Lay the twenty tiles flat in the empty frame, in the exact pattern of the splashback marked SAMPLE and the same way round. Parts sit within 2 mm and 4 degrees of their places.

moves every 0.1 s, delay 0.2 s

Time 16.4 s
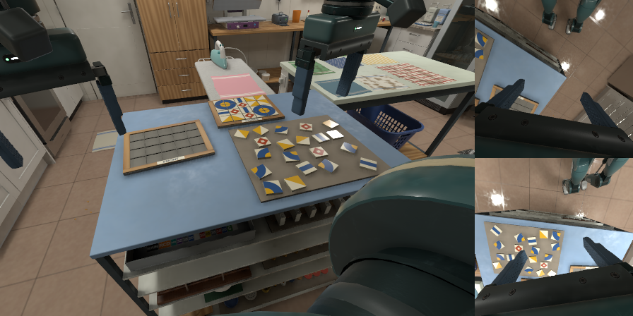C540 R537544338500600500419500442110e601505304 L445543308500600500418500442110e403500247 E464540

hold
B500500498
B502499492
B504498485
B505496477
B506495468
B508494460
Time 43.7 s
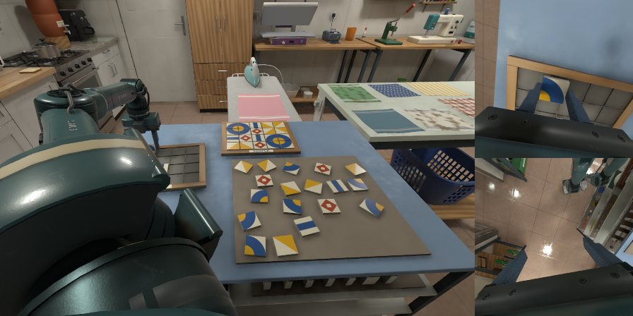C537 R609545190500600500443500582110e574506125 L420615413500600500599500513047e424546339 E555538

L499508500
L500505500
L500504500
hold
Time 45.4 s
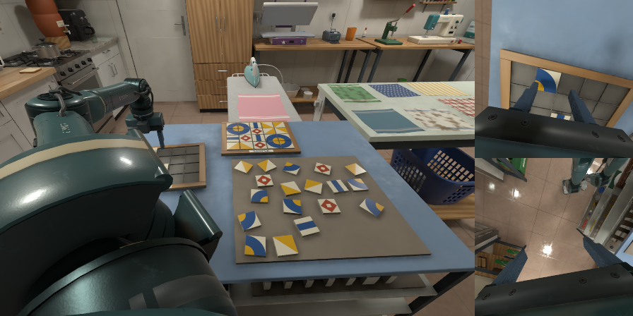C537 R609545190500600500443500582110e574506125 L426613411500600500599500514059e421546337 E555538

L555499480
L554500480
L554500480
L554501481
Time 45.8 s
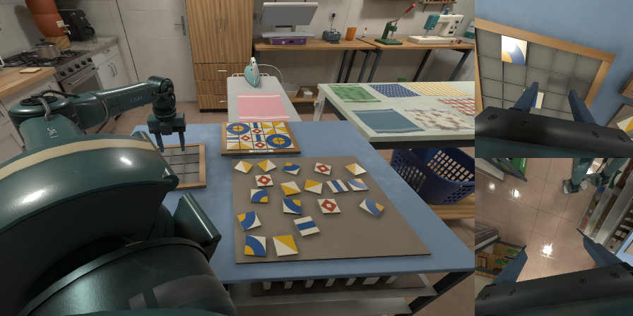C537 R609545190500600500443500582110e574506125 L447610403500600501599500514059e418546334 E555538

L554501481
L554501480500501500500
L554500480
L555500480
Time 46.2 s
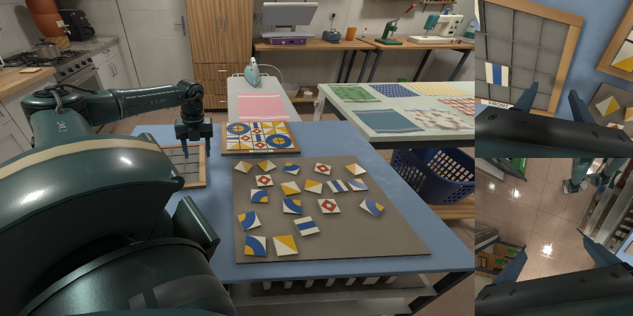C537 R609545190500600500443500582110e574506125 L470610395500600500599500514059e422544338 E555538

L554500481
L553500481
L554501480
Re500501500 L552503481e537490517
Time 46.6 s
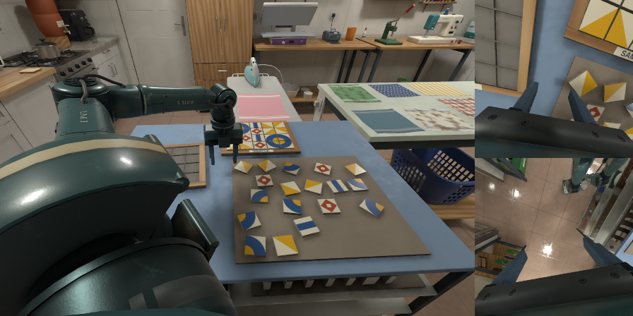C537 R609545190500600500443500582110e574506125 L492610386500600501599500513059e432542345 E555538

L551506482500500500500
L540509487
L526514490
L512512495
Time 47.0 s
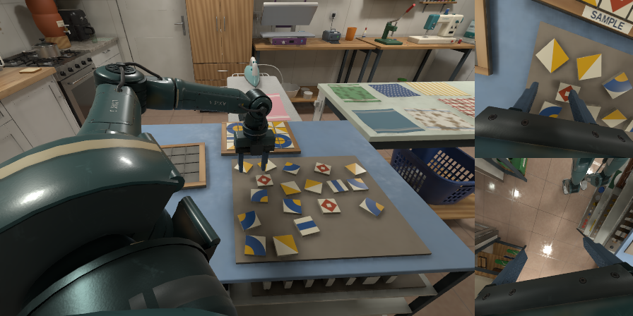C537 R609545190500600500443500582110e574506125 L515611378500600500599500513059e447538352 E555538

L504506498
hold
L500500501
hold
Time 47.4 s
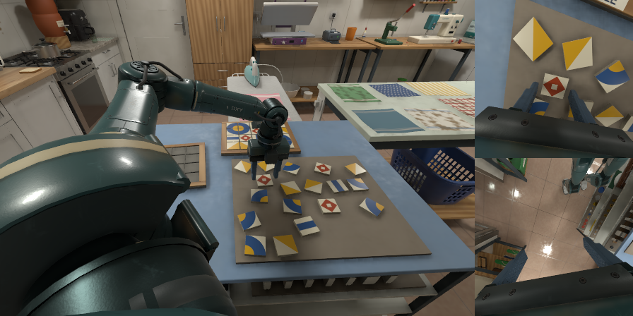C537 R609545190500600500443500582110e574506125 L522615375500600500599500513059e454538354 E555538

L500503501
L500508501500501500500
L500511501500502500500
L500508501
L500504500
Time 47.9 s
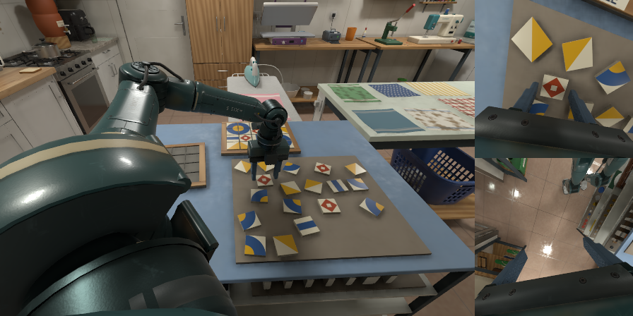C537 R609545190500600500443500582110e574506126 L522617376500600500599500512059e455538354 E555538

hold
hold
L500500500500500500480
hold
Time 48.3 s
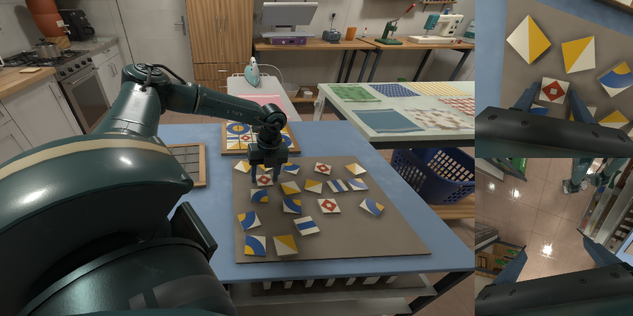C537 R609545190500600500443500582110e574506126 L522619376500600500599500511059e455539354 E555538

hold
hold
L500498500
L499491500
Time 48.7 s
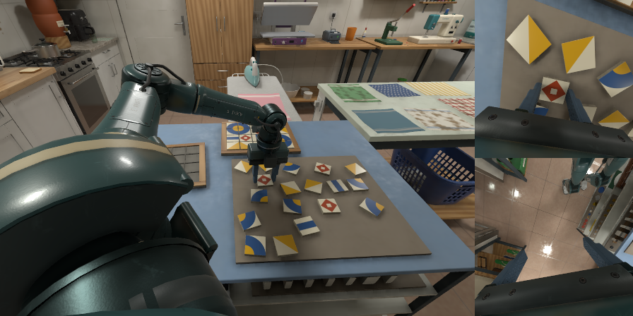C537 R609545190500600500443500582110e574506125 L522619376500600500599500511048e455539354 E555538

L495483500
L479479500
L461481500500499500500
L450487500
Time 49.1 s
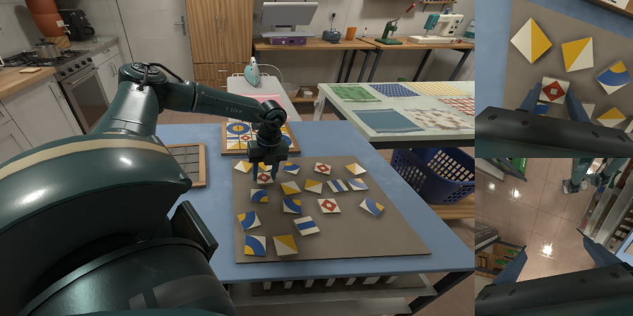C537 R609545190500600500443500582110e574506125 L521616376500600500599500511047e453538353 E555538

L445493500
L443498500
L444499500
L444500500
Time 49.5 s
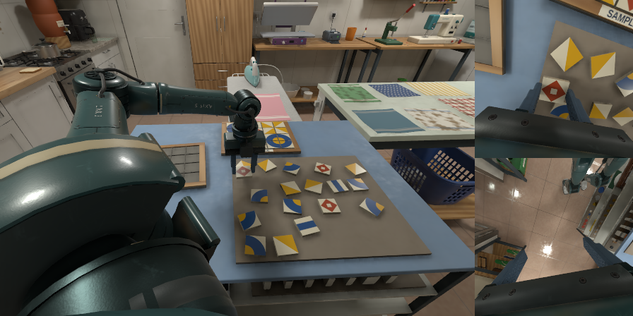C537 R609545190500600500443500582110e574506125 L502610376501600501599499512047e434541346 E555538

L443500500499499500500e463517466
L443500500
L445500500
L443501500
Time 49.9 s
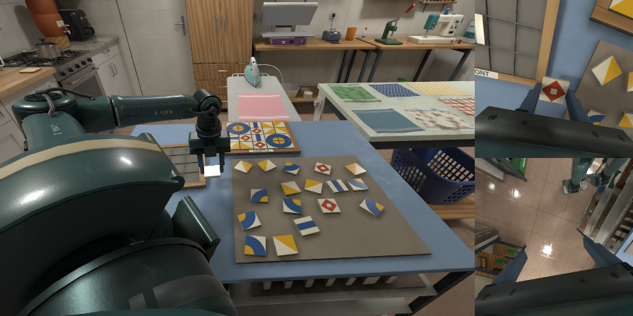C537 R609545190500600500443500582110e574506126 L478610376500600500599500512047e417547333 E555538

L444501500
L445503500e482508469
L450506500500499500500
L464511500
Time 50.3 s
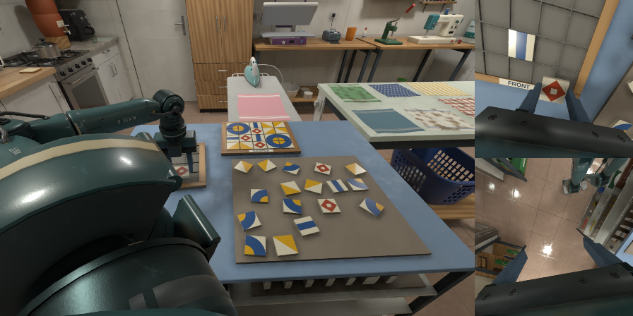C537 R609545190500600500443500582110e574506126 L455610376501600500599499513047e406550319 E555538

L478512500
L491508500
L498503500
hold
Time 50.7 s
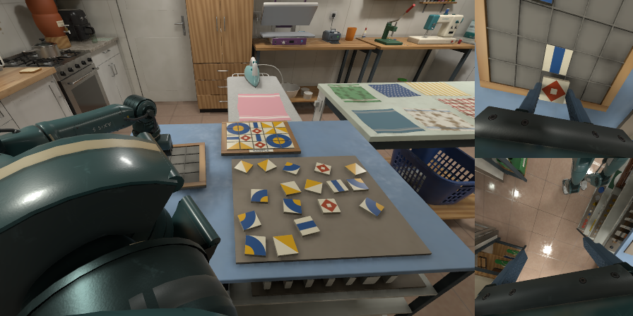C537 R609545190500600500443500582110e574506126 L439614376501600500599499514047e402552311 E555538

hold
L500503501
L499507501500501500500
L498508500
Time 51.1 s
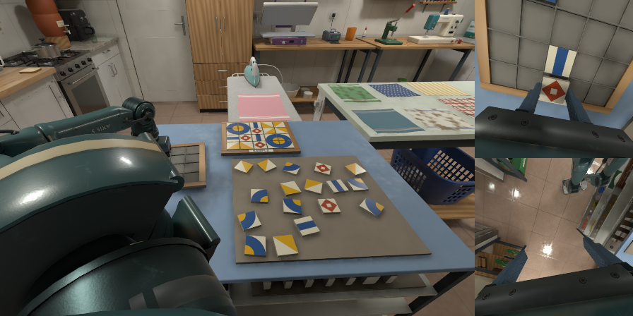C537 R609545190500600500443500582110e574506125 L438615376500600500599500514047e402552311 E555538

L499507500
L500505500
L501503500
L500503500
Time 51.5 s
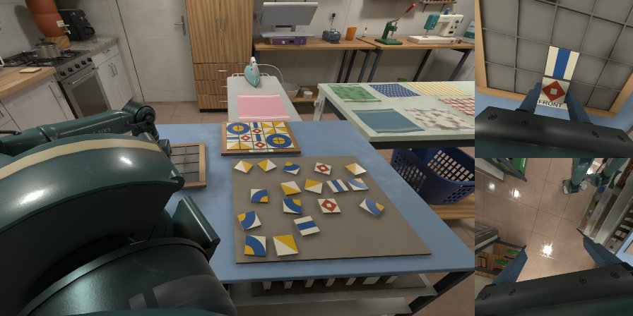C537 R609545190500600500443500582110e574506126 L437618376500600500599500513048e402552311 E555538

hold
hold
L500501500500500500510
L500501500500500500506
hold
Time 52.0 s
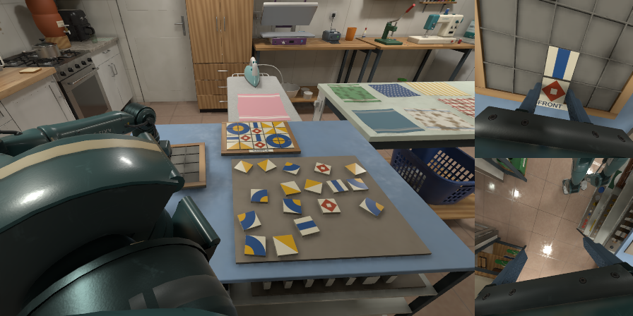C537 R609545190500600500443500582110e574506126 L438619376500600500599500513047e402552311 E555538

hold
L500498500500500500506
L502491499e500502499
L508483498e500501500
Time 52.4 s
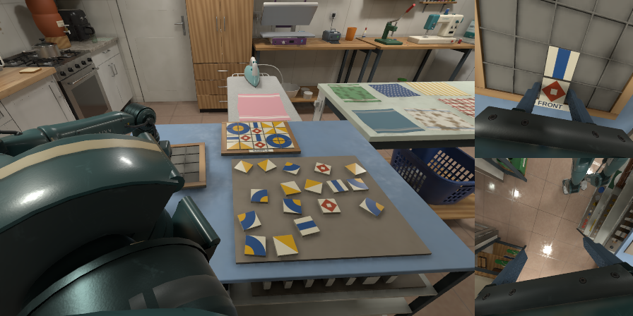C537 R609545190500600500443500582110e574506126 L438619376500600500599500513053e402552311 E555538

L523480493e502500504
L537483487e504497509
L547488483e506496513
L551495480e509498517
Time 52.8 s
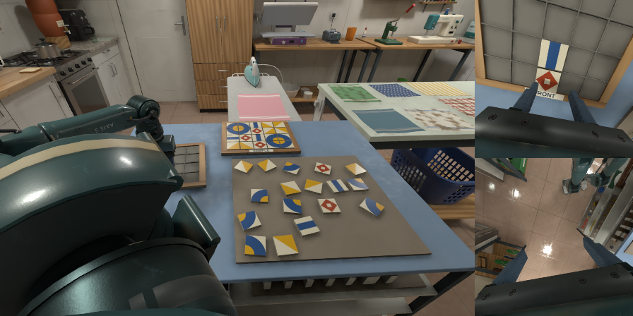C537 R609545190500600500443500582110e574506126 L444612374500600501599500513059e402552311 E555538

L553498478500500500500e512498521
L551500477e514496523
L551500474e516494525
L550500473500500500500e520493528
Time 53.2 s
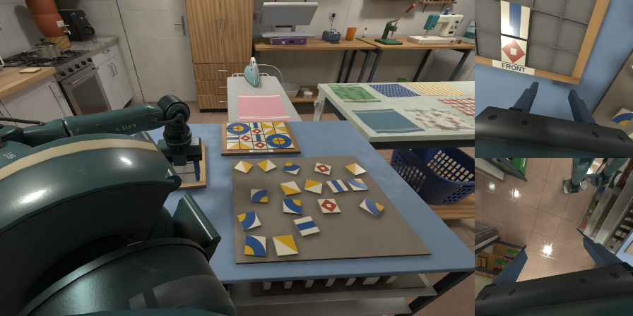C537 R609545190500600500443500582110e574506125 L465610366500600501599500513059e406551318 E555538

L550500472e524491531
L548500472e529490532
L547500469
L547500468
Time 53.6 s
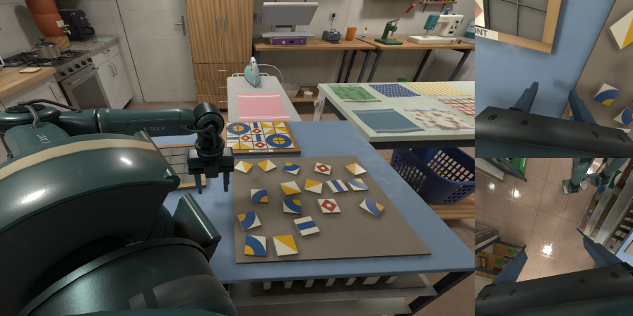C537 R609545190500600500443500582110e574506125 L486610354499600501599500513059e414548330 E555538

L546500467
L546500466
L545500465
L544502465e560485523
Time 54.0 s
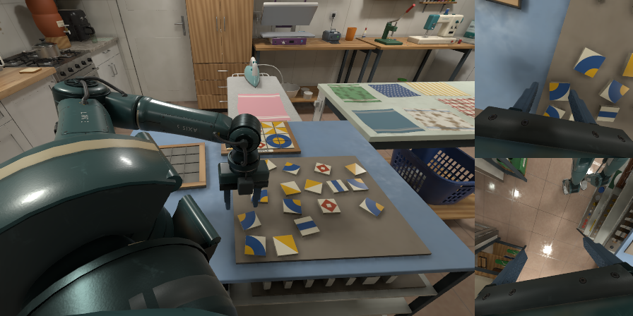C537 R609545190500600500443500582110e574506125 L506610340500600500599500512059e430542344 E555538

L542505465501500499500
L537508468
L526511475
L516513486
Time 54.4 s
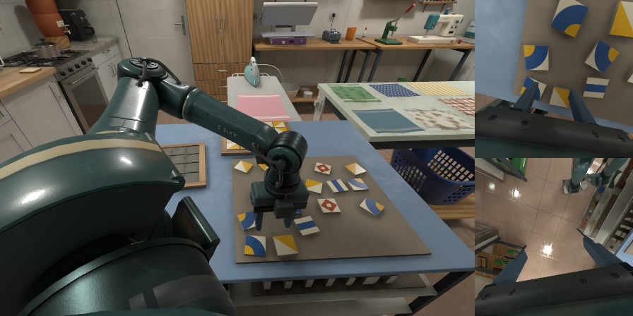C537 R609545190500600500443500582110e574506126 L524611325500600501599500512059e455536354 E555538

L506509494
hold
hold
L500500501
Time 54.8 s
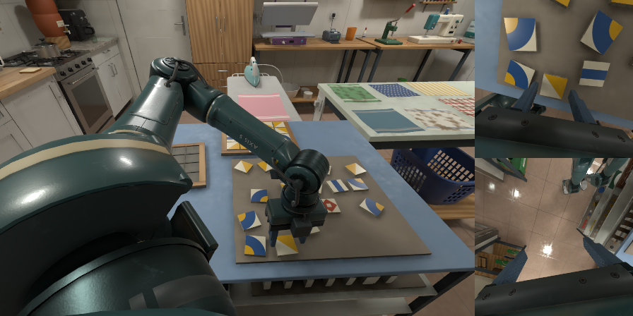C537 R609545190500600500443500582110e574506125 L530615320500600501599500512059e468537355 E555538

hold
hold
L500500501
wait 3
L500506500
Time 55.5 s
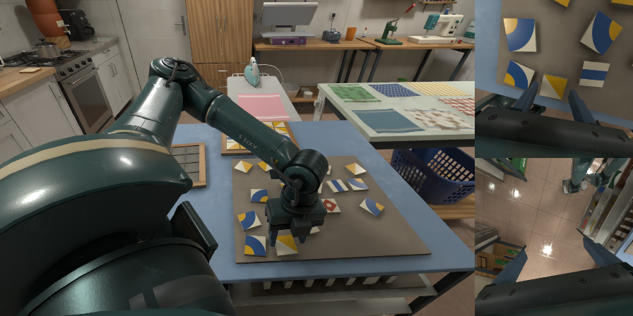C537 R609545190500600500443500582110e574506126 L530615320500600500599500512059e468537355 E555538

L499511500499501501500
L499510500
L499506500
hold
hold
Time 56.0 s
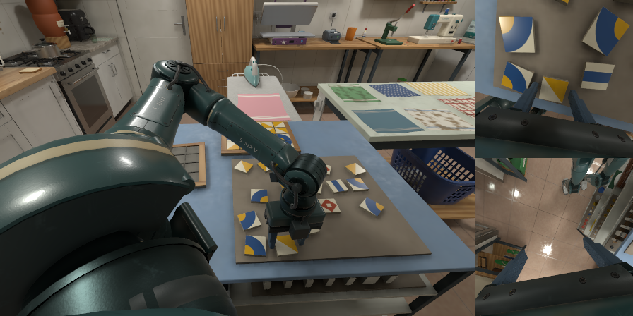C537 R609545190500600500443500582110e574506125 L529619320499600500599501512059e469538356 E555538

L500500500500500500479
hold
hold
hold
